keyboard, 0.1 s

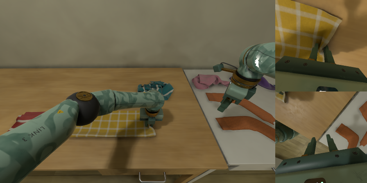R 341 378 301, 0 100 0, 65 0 76, 36. L 63 596 341, -3 100 1, 100 3 0, 20. Base. Head 0 45. Camera 1409, 0 71 71, 100 0 0

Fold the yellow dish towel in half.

L> a1 x7
